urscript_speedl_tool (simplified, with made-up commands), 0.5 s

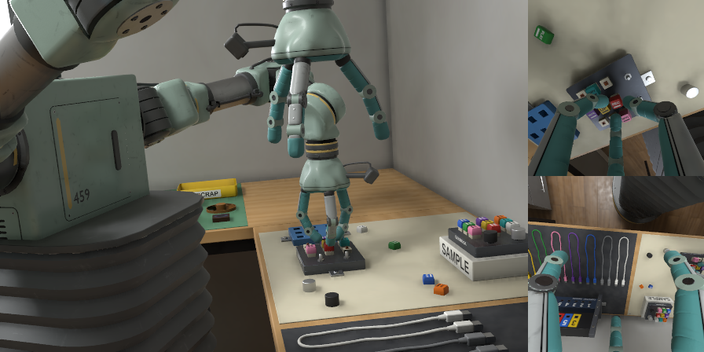R 58 88 726, 0 100 0, 37 0 93, 142, tips 0 -82 147, 71 41 147, -71 41 147. L 93 320 1078, 0 100 -1, 10 -1 -100, 25, tips 0 20 146, 18 -10 146, -17 -10 147. Base. Camera 374, -2 18 98, 100 9 0

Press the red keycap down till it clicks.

right: speedl(in_tool([0.000, 0.000, 0.000, 0.00, 0.00, 0.00]), a=5)
right: rq_move(0)
right: set_thumb([0.000, 0.000, 0.000])
right: set_index([0.000, 0.000, 0.000])
right: set_middle([0.000, 0.000, 0.000])
left: speedl(in_tool([0.000, 0.000, 0.000, 0.00, 0.00, 0.00]), a=5)
left: rq_move(222)
left: set_thumb([0.000, -0.006, 0.000])
left: set_index([-0.008, 0.005, 0.000])
left: set_middle([0.009, 0.007, 0.000])
set_base([0.000, 0.000, 0.000])
